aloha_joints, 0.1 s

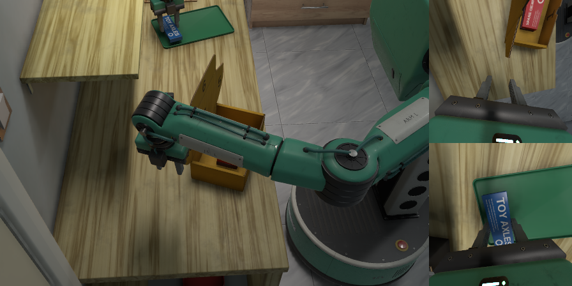R joints 84 43 -100 54 -85 75 -98, 733 -461 39, 0 0 -100, -94 -33 0, 48. L joints 91 35 -88 64 97 -93 -84, 735 286 196, -7 -11 -99, -92 39 2, 40. Torso joints 603. Base. Camera 686 908 1048, -6 -63 -78, -100 8 0
[1.591, 0.619, -1.541, 1.108, 1.695, -1.621, -1.473, 0.36, 1.458, 0.753, -1.753, 0.950, -1.488, 1.311, -1.715, 0.43, 0.603, 0.000, 0.000, 0.000]

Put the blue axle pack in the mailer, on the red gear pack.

[1.591, 0.620, -1.540, 1.112, 1.695, -1.621, -1.472, 0.36, 1.531, 0.839, -1.754, 1.156, -1.511, 1.363, -1.562, 0.42, 0.603, 0.000, 0.000, 0.000]
